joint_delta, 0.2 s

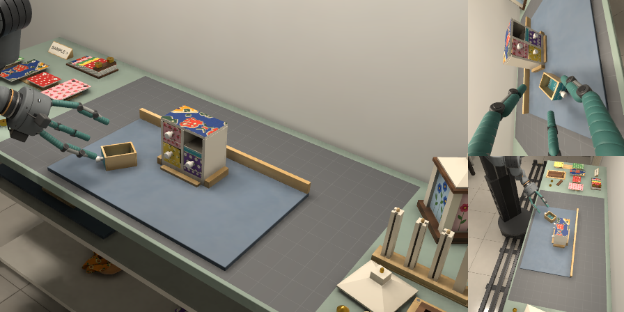R joints -44 85 83 138 -7 -104 -148, 539 37 97, 82 12 -56, -14 -90 -40, 87. Torso joints 905. Base. Camera 557 -1235 864, 22 81 -54, 97 -22 5

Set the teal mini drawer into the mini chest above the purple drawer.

R498496502493503502505500 B500500500
